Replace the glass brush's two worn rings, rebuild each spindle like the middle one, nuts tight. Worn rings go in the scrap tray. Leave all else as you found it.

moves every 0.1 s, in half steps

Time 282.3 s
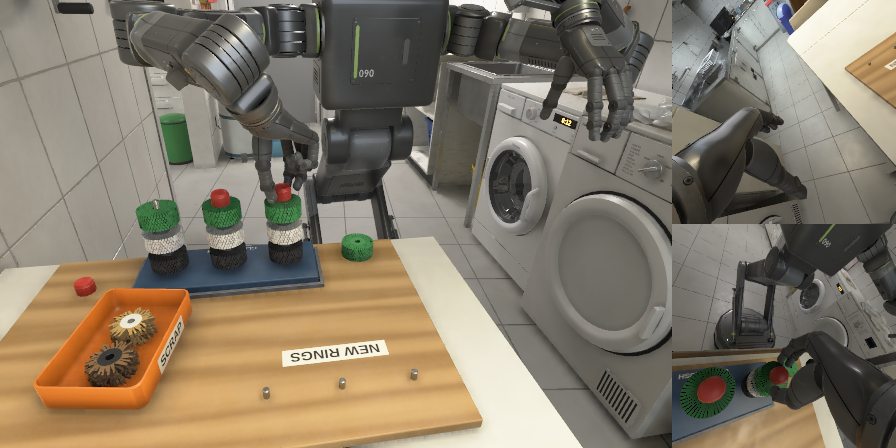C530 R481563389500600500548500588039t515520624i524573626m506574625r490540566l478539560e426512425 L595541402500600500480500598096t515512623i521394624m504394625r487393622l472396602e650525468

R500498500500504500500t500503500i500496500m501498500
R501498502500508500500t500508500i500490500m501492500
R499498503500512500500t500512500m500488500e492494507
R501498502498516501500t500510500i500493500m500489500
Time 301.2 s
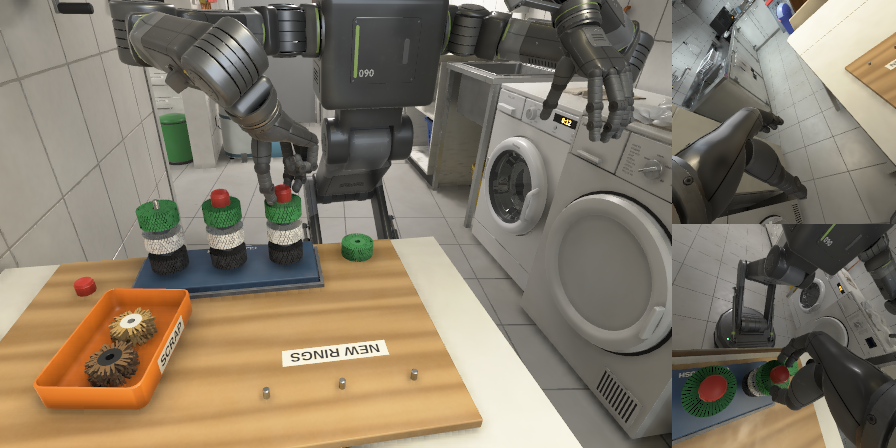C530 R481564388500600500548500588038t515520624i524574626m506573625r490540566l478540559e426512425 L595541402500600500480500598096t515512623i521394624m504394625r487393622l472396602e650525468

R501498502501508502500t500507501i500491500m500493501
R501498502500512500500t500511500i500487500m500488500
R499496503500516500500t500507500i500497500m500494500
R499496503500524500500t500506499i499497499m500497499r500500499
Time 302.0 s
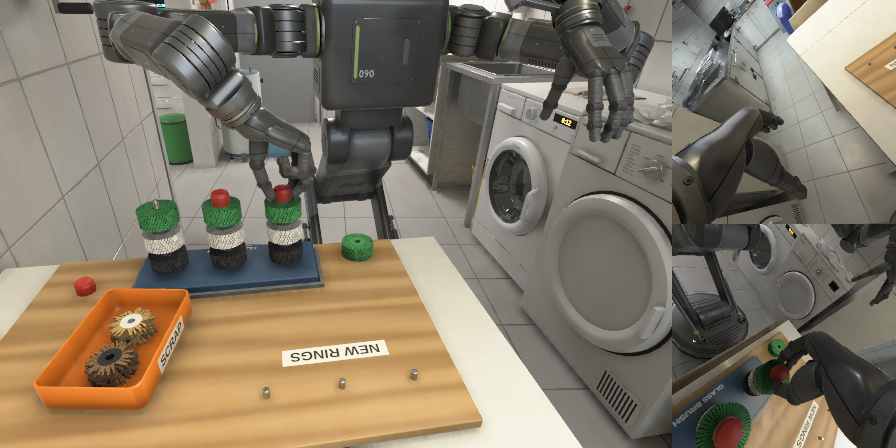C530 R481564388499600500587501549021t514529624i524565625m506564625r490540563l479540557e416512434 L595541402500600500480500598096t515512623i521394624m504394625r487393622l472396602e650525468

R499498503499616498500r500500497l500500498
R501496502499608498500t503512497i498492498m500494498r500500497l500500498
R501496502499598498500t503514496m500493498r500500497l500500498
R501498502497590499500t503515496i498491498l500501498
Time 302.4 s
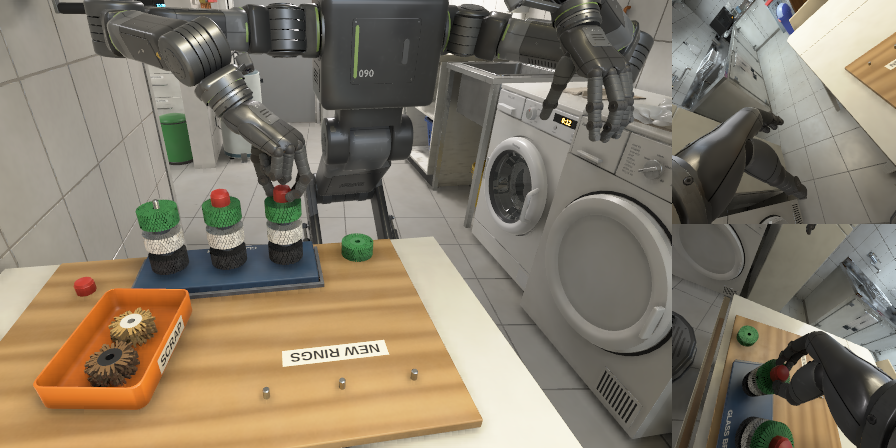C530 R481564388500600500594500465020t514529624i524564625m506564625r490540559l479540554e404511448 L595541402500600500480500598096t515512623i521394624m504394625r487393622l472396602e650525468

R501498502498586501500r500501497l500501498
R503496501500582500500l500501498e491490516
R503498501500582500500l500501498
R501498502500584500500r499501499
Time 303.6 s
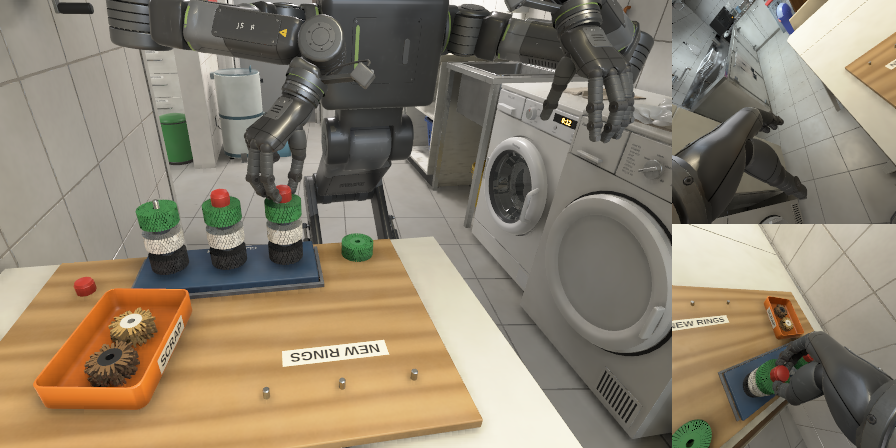C530 R481564389500600500421500439020t514529624i524563625m506563625r490543556l478542551e424506427 L595541402500600500480500598096t515512623i521394624m504394625r487393622l472396602e650525468

R501498502501618502500e597420455 Le500500500
R501498502501592502500e578428474
R500496500500550500500
R498496501
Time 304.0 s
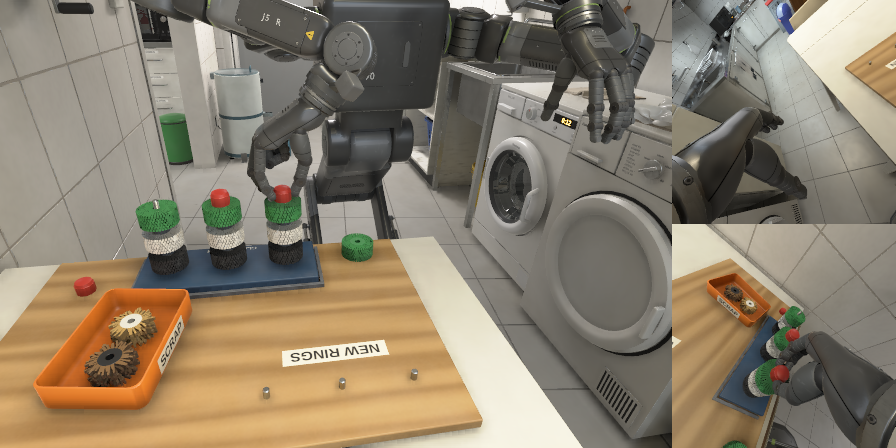C530 R481564388499600499401499487020t514529624i524564626m506564625r490543556l478542551e439494421 L595541402500600500480500598096t515512623i521394624m504394625r487393622l472396602e650526467

hold
hold
R500498500502494499500t502508498i499496499m500497499
R500498500502482499500t499500500i500500501m500501500
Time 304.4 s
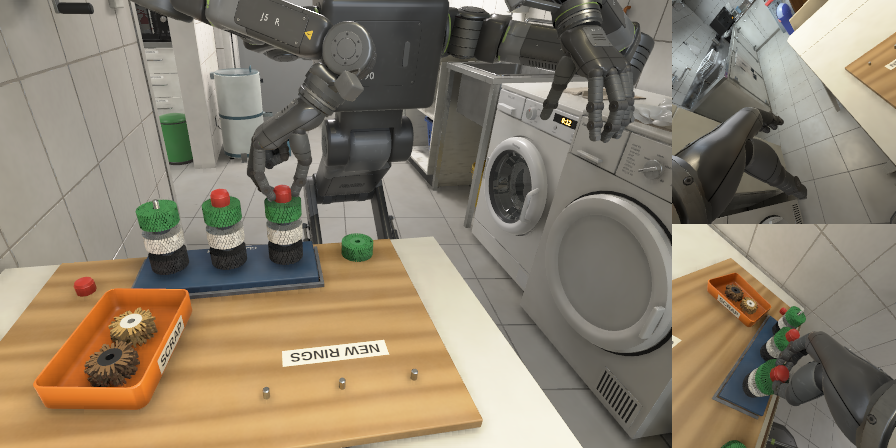C530 R481564389499600500401499484021t515528624i524564626m506564625r490543556l478542551e438494421 L595541402500600500480500598096t515512623i521394624m504394625r487393622l472396602e650525467

R498496501500442500500t500499500i500501500
R498498501500402500500t500499500i500501500m500502500e444490536
R499498503502382499500t500499500i500502500m500502500
R499498504502376499500t499498500i500503500m500503500
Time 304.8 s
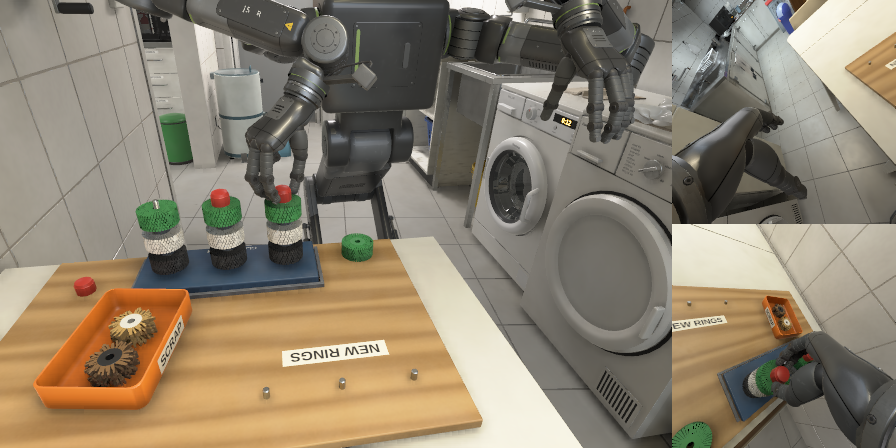C530 R481564388500600500434500425025t515526624i524566626m506567626r490543556l478542551e428493427 L595541402500600500480500598096t515512623i521394624m504394625r487393622l472396602e650526467

R499498503500376500500t499493500i500508500m500507500r500498504l500499503e399526576
R499500503500378500500t500494500i500507499r500499504
R499498503499386498500t501496500r500498507l501498506
R499500503499398498500t501499500
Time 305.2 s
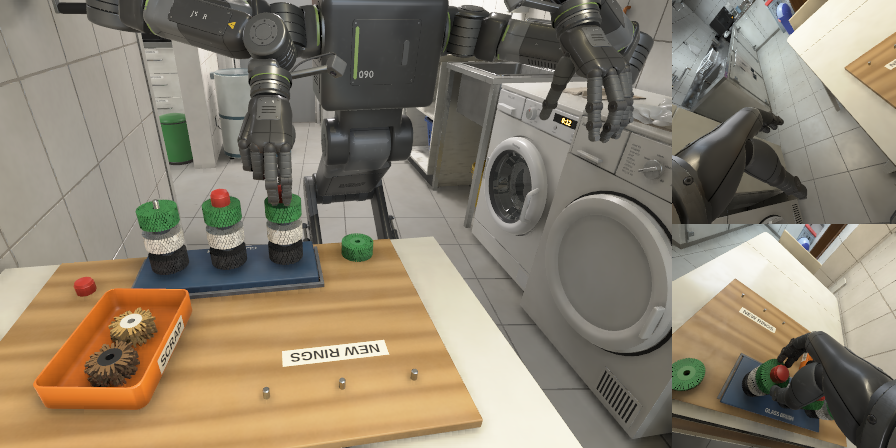C530 R481564389499600500513501401038t515520624i524573625m506573626r490541562l479540556e409500444 L595541402500600500480500598096t515512623i521394624m504394625r487393622l472396602e650525468

R500498500499408498500r500500503l500500503e458524556
R503498501499416498500r500500502l500500502
R502496499499422498500r500500502l500500502
R500496500500424500500
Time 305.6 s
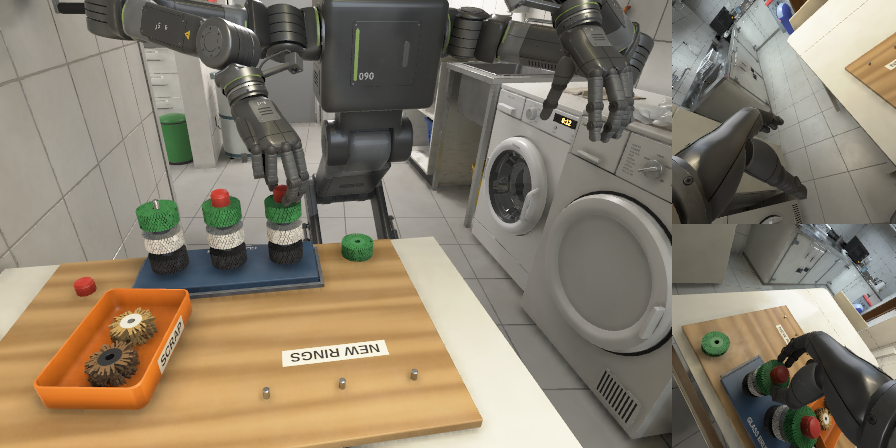C530 R481564388499600500567500425038t515520624i524573625m506573626r490541565l478539559e403504452 L595541402500600500480500598096t515512623i521394624m504394625r487393622l472396602e650526467

R498498501500424500500r500500502e498524494
R501498502500424500500e503534484 Le500502500
R501498502500420500500e511536475 Le500504500
R501498502500410500500
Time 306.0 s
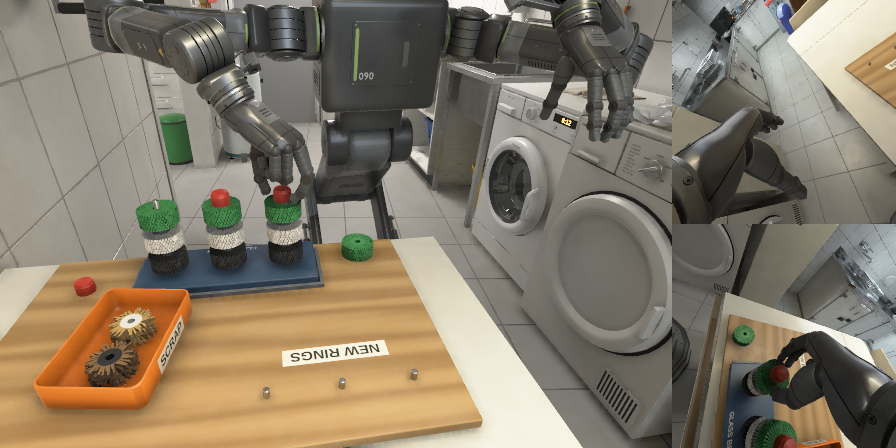C530 R481564388499600500596501472038t515520624i524573625m506573626r490541566l478539559e404509449 L595541402500600500480500598096t515512623i521394624m504394625r487393622l472396602e650526467

R501498502500400500500
R503498501500390500500
R503498503500382500500
R503498503500376500500
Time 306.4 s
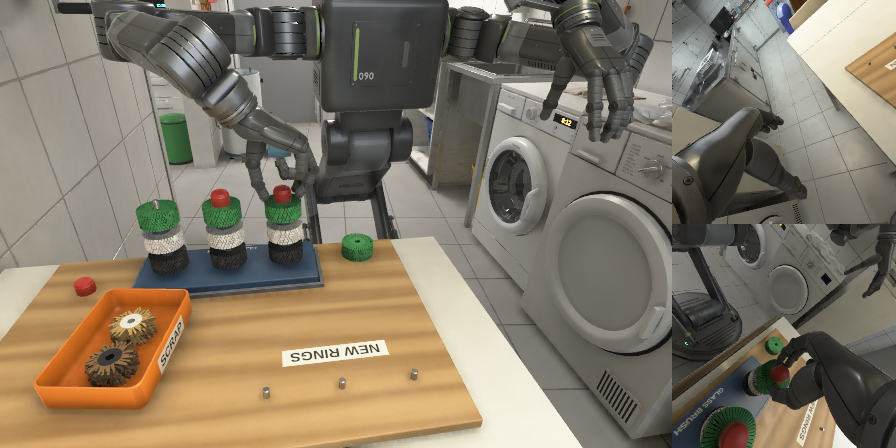C530 R481564388500600500586500551038t515520624i524573625m506573626r490541566l478539559e414512435 L595541402500600500480500598096t515512623i521394624m504394625r487393622l472396602e649526467

R501498502500376500500e585498425
R501496502500406500500
R501496502501456502500
hold
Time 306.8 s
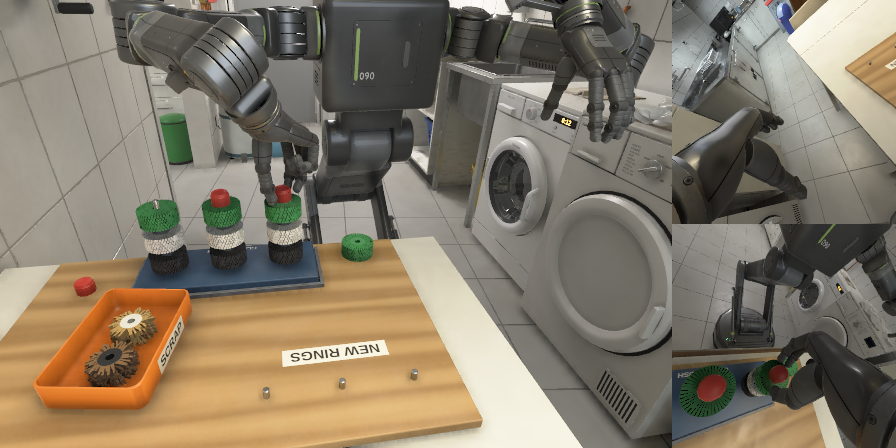C530 R482564388501600500549499587038t515520624i524573625m506573626r490541566l478539559e426511425 L595541402500600500480500598096t515512623i521394624m504394625r487393622l472396602e650526467

hold
hold
hold
R501498502498504501500t500504500i500497500m500496500
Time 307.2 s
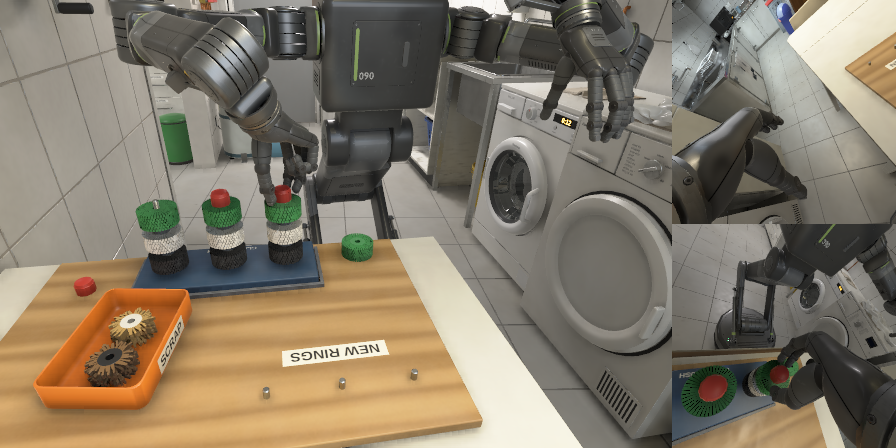C530 R481564388500600500549500587038t515520624i524573625m506573626r490541566l478539559e426511425 L595541402500600500480500598096t515512623i521394624m504394625r487393622l472396602e650526467

R501498502498508501500t500509500i500492500m500491500
R499498503500512500500t500512500i500489500m500488500
R499498503500516500500t500502500i499499500m500499500
R501498502500524500500t501506498i499498499m500497498r500500499l501500499
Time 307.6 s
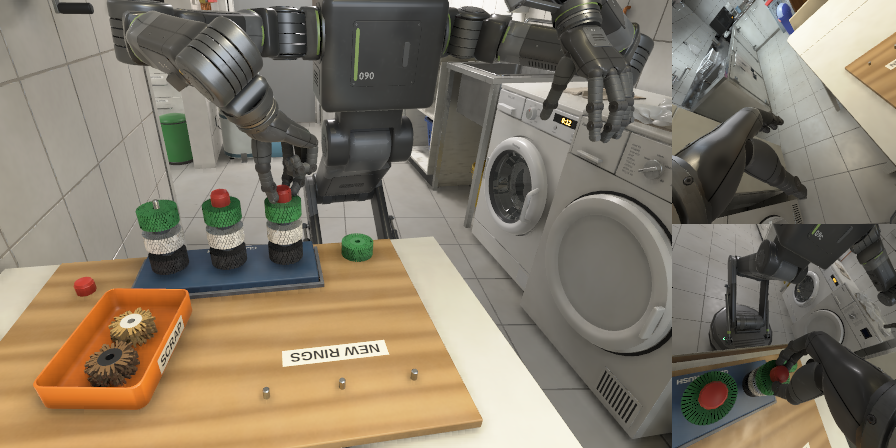C530 R481564388500600500557500582025t514527625i524567625m506566626r490541566l478539559e425512426 L595541402500600500480500598096t515512623i521394624m504394625r487393622l472396602e650526467

R501498502500538500500t502512496i499496498m500494497r500500497l501500497
R499498503500568500500t502516495i499493498m500492497e454498539
R499498503498600501500t502514496r500500497
R499498504497614499500r500500497l500500498
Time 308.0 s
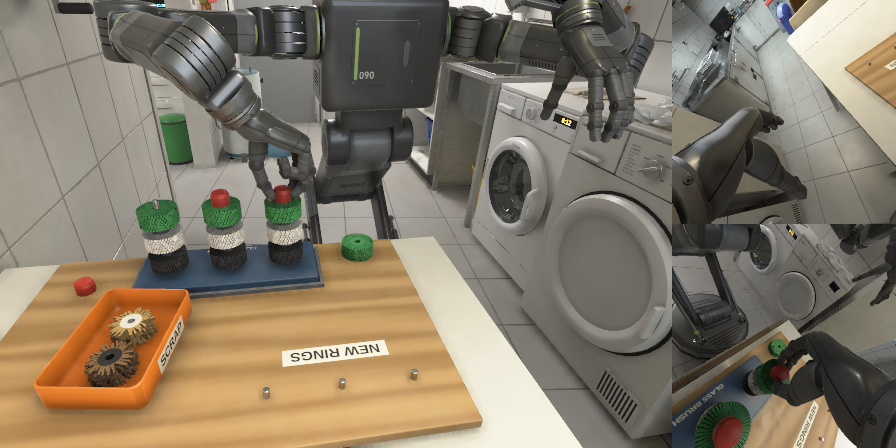C530 R481564388499600500592501539021t514529624i524565625m506564625r490541563l479539556e416512433 L595541402500600500480500598096t515512623i521394624m504394625r487393622l472396602e650526467

R499498504499618498500l500500498e430496581
R501496504499608498500r500500497l500501498
R501496502499598498500i499494499r500500497l501501498
R501498502497590499500
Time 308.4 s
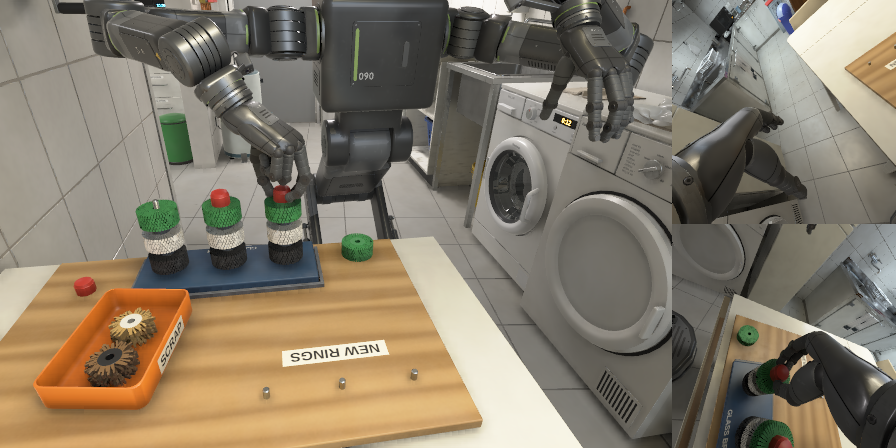C530 R481564388499600500594501466021t514529624i523566625m506564625r490541559l479540554e404511448 L595541402500600500480500598096t515512623i521394624m504394625r487393622l472396602e650526467

R503498503498586501500r500501497l500501498
R503496503500584500500
R503496501499582498500
R503498501499584498500r499501499l500501499
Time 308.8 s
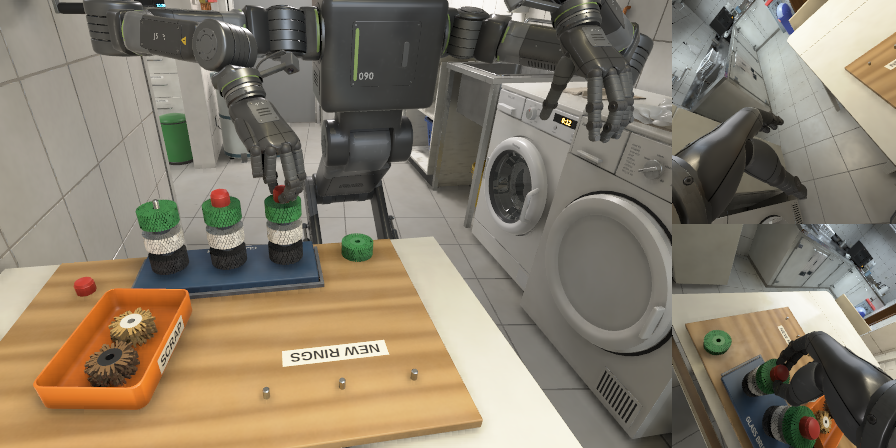C530 R481564389500600500558500419021t514529624i523565625m506564625r490541557l479541552e402511452 L595541402500600500480500598096t515512623i521394624m504394625r487393622l472396602e649526467

R503498501500586500500
R503498501501592502500
R503498501501600502500e547482433
R502498499500608500500
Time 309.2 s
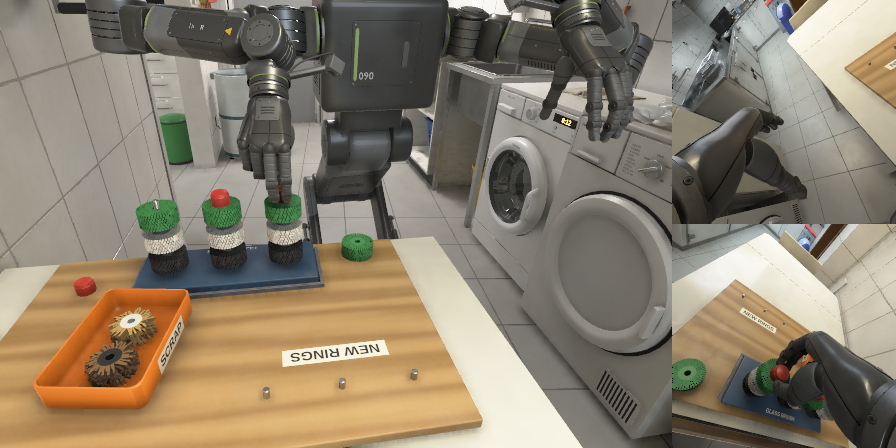C530 R481564389500600500494500400021t514529624i523565625m506564625r490542557l478542551e407509444 L595541402500600500480500598096t515512623i521394624m504394625r487393622l472396602e649526467

R502498499498616501500e581478409
R500498500501618502500 Le500498500
R500498500501620504500t504514496r500501499e594474422
R502498499501620504500e601448436 Le502494506
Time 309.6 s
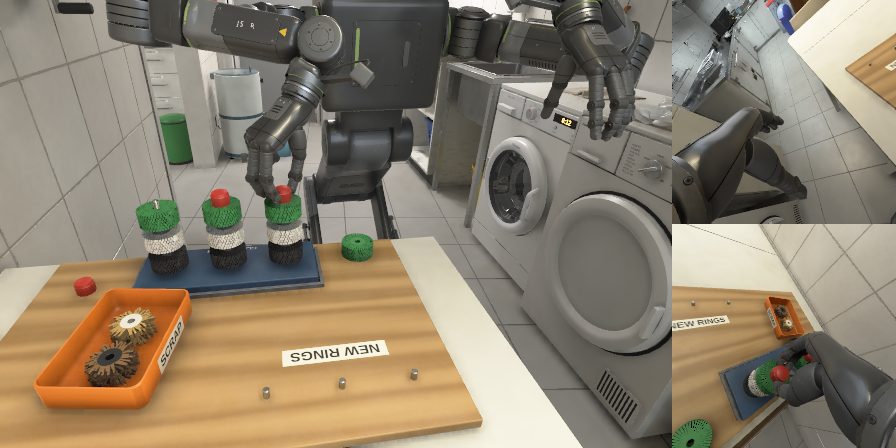C530 R481565389501600499421500439021t513529624i523564625m506564625r490543556l478542551e424505427 L595541402500600500480500598096t515512623i521394624m504394625r487393622l472396602e650525467

R501498502501618502500e600422454 Le500502500
R498496501501594502500e578426476
R498496501501550502500
R498496501503516501500
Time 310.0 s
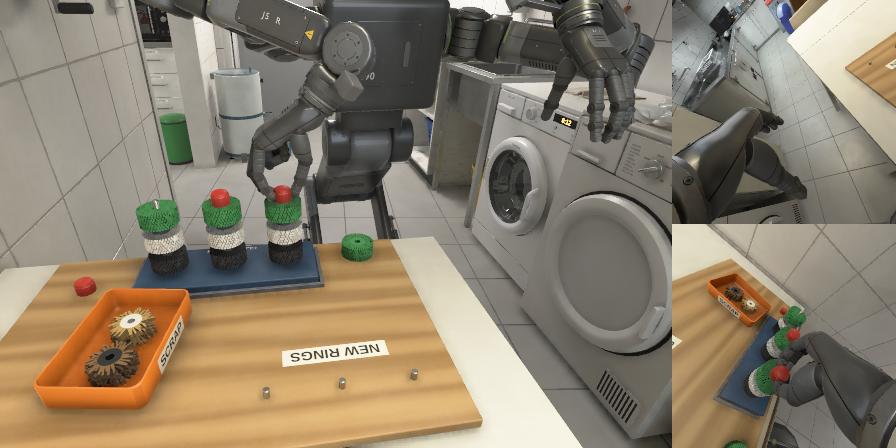C530 R481565388499600499401499487021t514529624i523564625m506564625r490543556l478542551e439493421 L595541402500600500480500598096t515512623i521394624m504394625r487393622l472396602e650526467

hold
hold
R498496501500494500500t502507498i500497499m500497499
R498496501500482500500t499500500i500500501m500499500
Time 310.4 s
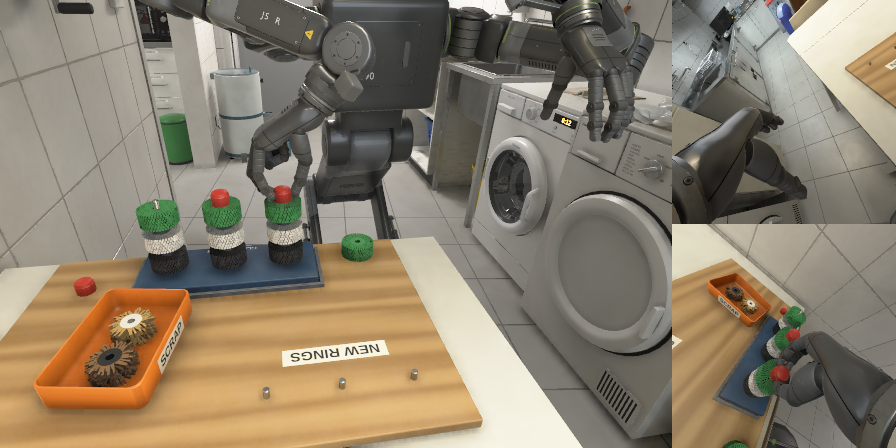C530 R481565388500600499401499486021t514528624i523564625m506564625r490543556l478542551e439493421 L595541402500600500480500598096t515512623i521394624m504394625r487393622l472396602e650526467

R498496501502442499500t500499500i500501500m500501500e474492517
R498498501503402501500t500499500i500502500m500502500
R499498503501380502500t500499500i500503500m500502500e422498550
R499498504500378500500t500498500i500503500m500503500
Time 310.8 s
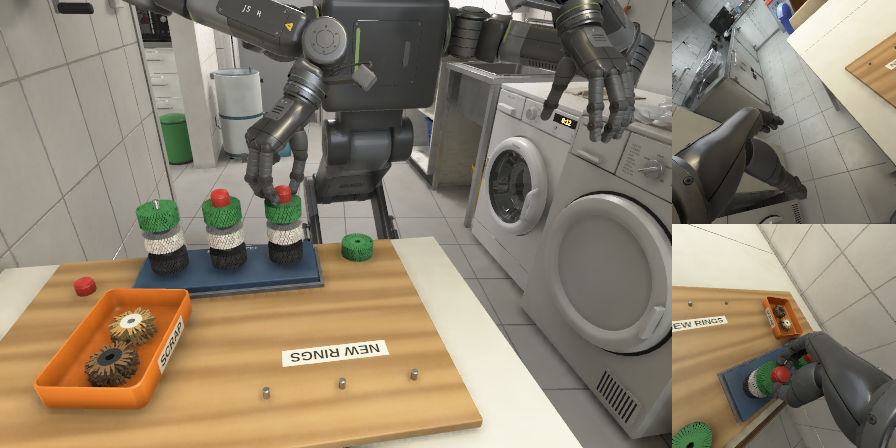C530 R481564388500600500434499425026t513525624i524567625m506567625r490543556l478542551e428492427 L595541402500600500480500598096t515512623i521394624m504394625r487393622l472396602e650525467

R499498504502378499500t501494500i500506500m500506500r500499504l500498502e399526576
R497500503500378500500m500506500l500499503
R498498501500388500500t501497500i500504500r500497504l501498505e416536583
R498498501500400500500r500499505l500499503
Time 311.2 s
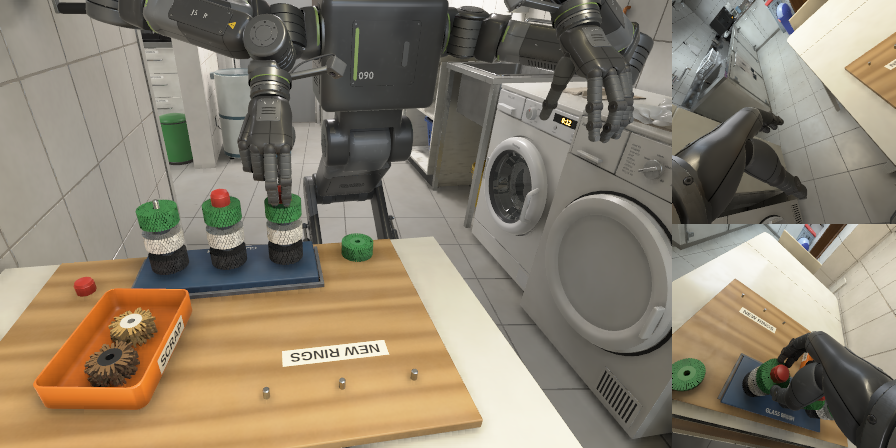C530 R481565389499600500512501401037t514521624i524573625m506573625r490540560l478540555e409498444 L595541402500600500480500598096t515512623i521394624m504394625r487393622l472396602e650526467

R500496500500410500500r500499505
R500496500499420498500r500500504l500500502
R500498500499426498500
R500498500500428500500r500500502
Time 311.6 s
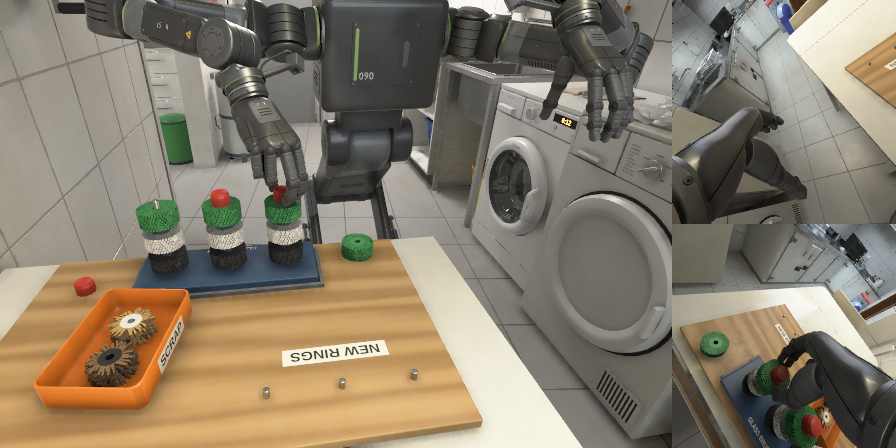C530 R481564389500600500565500424037t514521624i524573625m506573625r490540565l478540557e403503452 L595541402500600500480500598096t515512623i521394624m504394625r487393622l472396602e650526467

R500498500500426500500r500500501l501500502e497522497
R500496500500426500500e502534489 Le500502500
R499498503500426500500e508536478 Le500504500
R501498502500416500500l500499501e518536466
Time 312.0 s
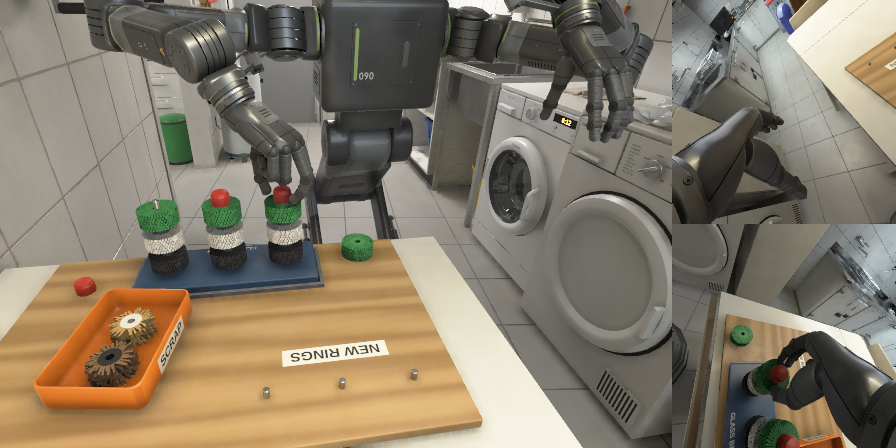C530 R481564388499600500595501468037t515521624i524573625m506573625r490540566l479540559e403509449 L595541402500600500480500598096t515512623i521394624m504394625r487393622l472396602e650526467

R501500502500404500500
R501498504500394500500
R503496503500384500500
R503498503500378500500
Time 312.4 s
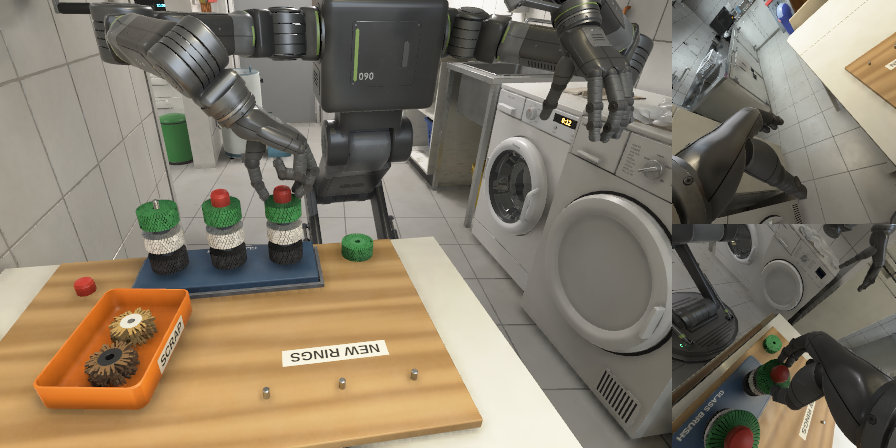C530 R481564388500600500589500545037t515521624i524573625m506573625r490540566l478539560e412513437 L595541402500600500480500598096t515512623i521394624m504394625r487393622l472396602e649526467

R503498501500376500500e584494423
R501498502500394500500
R501496502501440502500
R499498503499480503500
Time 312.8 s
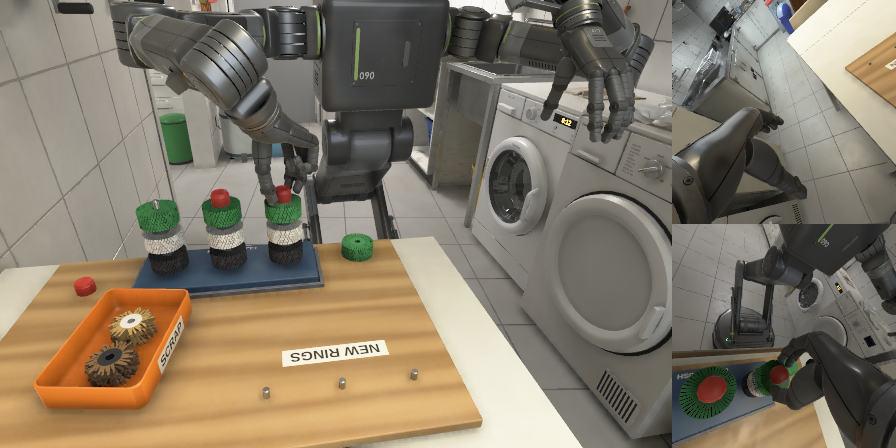C530 R481564388500600501549499587037t515521624i524573625m506573625r490540566l478539560e426513425 L595541402500600500480500598096t515512623i521394624m504394625r487393622l472396602e649526467

hold
hold
hold
R501498502501506502500t500501500i500499500m500499500
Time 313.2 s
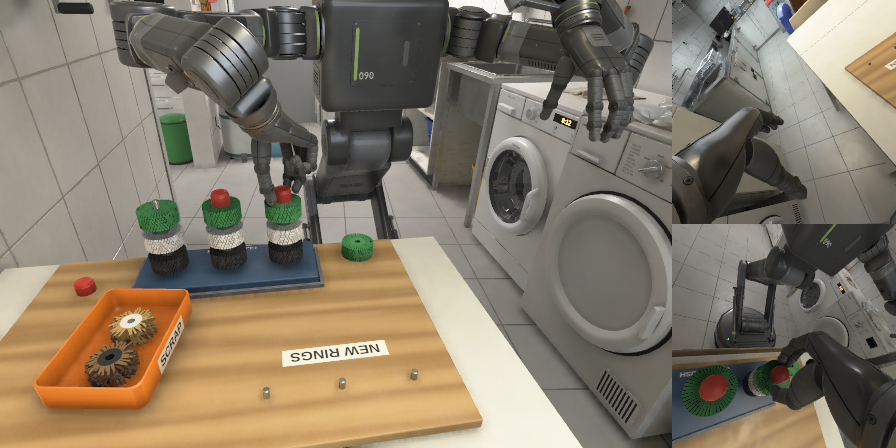C530 R481564388500600500548500588037t515521624i524573625m506573625r490540566l478539560e426512425 L595541402500600500480500598096t515512623i521394624m504394625r487393622l472396602e649526467

R501498502501510502500t500506500i500493500m500493500
R501498502500512500500t500511500i500489500m500488500
R501498502499514498500t500511500i500489500m500489500
R501498502500524500500t501503500i500499500m500499500e485496511
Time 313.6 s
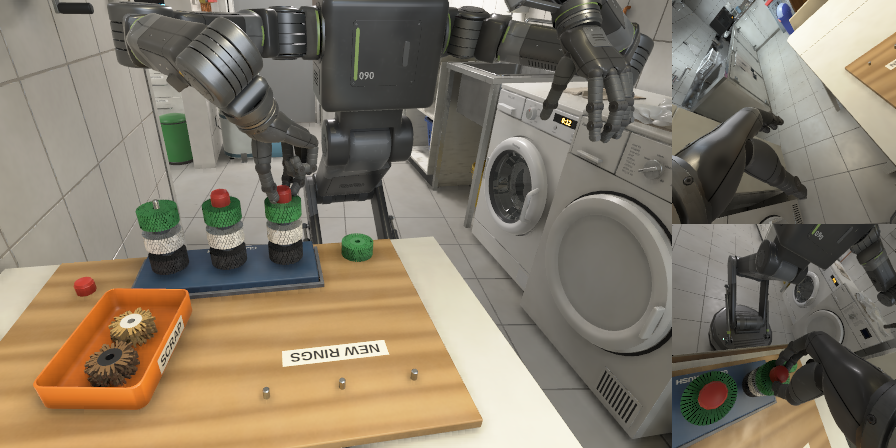C530 R481564388500600500557500582022t514527625i524564626m506564626r490540566l478539560e425513426 L595541402500600500480500598096t515512623i521394624m504394625r487393622l472396602e649526467

R499500503500538500500t502511496i499496498m500496497r500500498l501501498
R499500503498570501500t503521492i498491496m500491495r500500497
R499498503498602501500t504524491i498488496m500489495r500500497l501500497e429498566
R499496503497618499500t503525491i498487496m500488495r500500497l501500497
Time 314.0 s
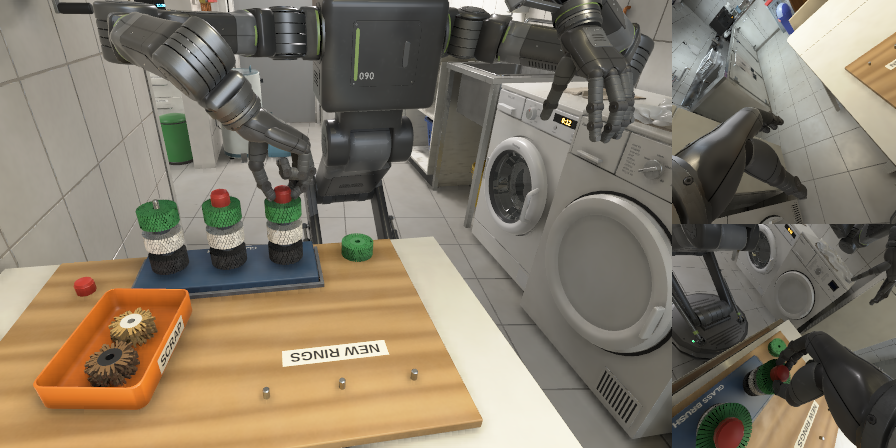C530 R481565388499600500593501538020t515530623i524565625m506564625r490540563l479539557e415512434 L595541402500600500480500598096t515512623i521394624m504394625r487393622l472396602e649526467

R499496503499620498500t503524492r500500497
R501496502499608498500r500500497l500500498
R501496502499596498500r500500497l500500498
R501496502497588499500e472492543
